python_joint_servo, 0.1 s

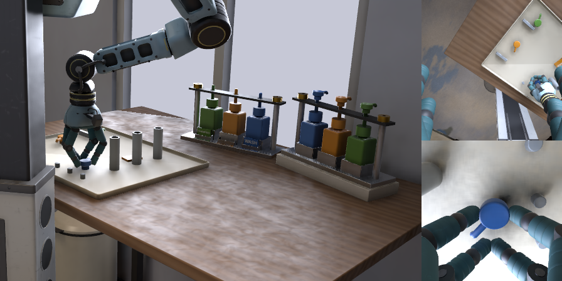R joints 50 30 -109 111 -139 71 145, 250 -67 27, 0 0 -100, -65 76 0, 23, tips 19 -17 131, 19 22 131, -19 5 131, -19 -7 131. L joints 114 38 -95 95 -71 98 -33, 472 145 452, 0 0 -100, 0 -100 0, 112, tips 19 66 131, 19 -66 131, -19 -66 131, -19 66 131. Torso joints 842. Base. Camera -1075 -464 478, 96 7 -28, 9 -99 6
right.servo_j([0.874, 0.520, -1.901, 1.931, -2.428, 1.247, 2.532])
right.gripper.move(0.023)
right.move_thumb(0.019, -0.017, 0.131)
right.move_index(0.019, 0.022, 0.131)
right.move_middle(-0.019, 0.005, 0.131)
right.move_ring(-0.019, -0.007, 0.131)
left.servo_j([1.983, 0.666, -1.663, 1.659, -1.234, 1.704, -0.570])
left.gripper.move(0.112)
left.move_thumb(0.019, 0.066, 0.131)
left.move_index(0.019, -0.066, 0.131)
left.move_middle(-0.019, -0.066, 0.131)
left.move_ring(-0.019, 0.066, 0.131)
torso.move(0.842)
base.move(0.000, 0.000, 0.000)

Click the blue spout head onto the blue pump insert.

right.gripper.move(0.007)
right.move_thumb(0.019, -0.007, 0.127)
right.move_index(0.019, 0.006, 0.126)
right.move_middle(-0.019, -0.011, 0.122)
right.move_ring(-0.019, 0.007, 0.124)
